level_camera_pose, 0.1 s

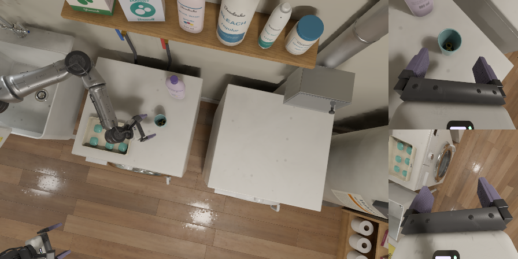R -493 976 -289, 49 84 21, 36 2 -93, 94. L -217 1191 169, 70 64 32, 42 0 -91, 94. Base. Camera 1319, 1 99 13, 100 -1 0
R377744178549584521536502407094 L446798292570564532542500409094 B500500500

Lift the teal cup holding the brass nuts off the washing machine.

L448801294
